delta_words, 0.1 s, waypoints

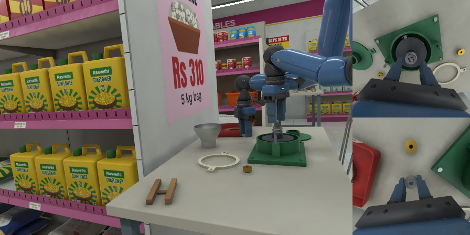R 290 260 1091, 0 100 0, 36 0 -93, 31. L 352 167 892, 0 100 0, -82 0 -58, 46. Base. Camera 1140, -1 14 99, 100 9 0

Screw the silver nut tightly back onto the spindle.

R right 8 up 30 near 26 ccw 9 close 10 L left 30 up 25 near 8 ccw 1 B501501500
